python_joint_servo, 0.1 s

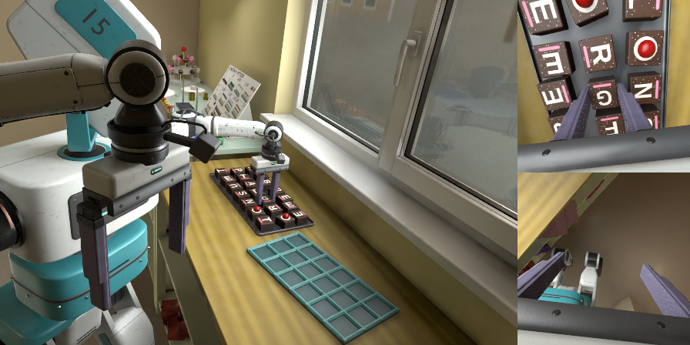R joints 155 28 -125 83 -37 102 -137, 401 -183 369, 0 0 -100, 0 -100 0, 128. L joints 98 121 -95 98 -94 92 -56, 174 656 32, 0 0 -100, -54 -84 0, 44. Torso joints 276. Base. Camera 717 -503 726, -41 81 -42, 87 49 10
right.servo_j([2.708, 0.483, -2.181, 1.448, -0.641, 1.774, -2.397])
right.gripper.move(0.128)
left.servo_j([1.711, 2.119, -1.656, 1.703, -1.639, 1.610, -0.986])
left.gripper.move(0.044)
torso.move(0.276)
base.move(0.000, 0.000, 0.000)

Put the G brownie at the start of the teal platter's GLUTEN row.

left.servo_j([1.700, 2.116, -1.603, 1.704, -1.627, 1.652, -0.985])
